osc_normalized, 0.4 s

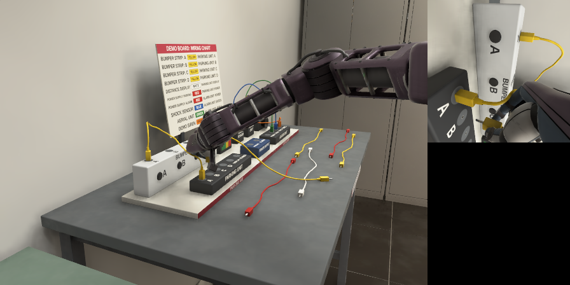R 403 -677 101, -41 -69 -60, 86 -51 0, 3, tips 13 27 104, 13 48 105, 5 38 53, -8 35 47, -18 35 43. Base. Camera 447 273 396, -6 -96 -26, -100 7 -1

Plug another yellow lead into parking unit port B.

[-0.012, 0.002, 0.001, 0.000, 0.000, 0.000, 1.00, 0.000, 0.000, 0.000, 0.000, 0.000, 0.000, 0.000, 0.000, 0.000, 0.000, 0.000, 0.000, 0.000, 0.000, 0.000, 0.000, 0.000, 0.000]
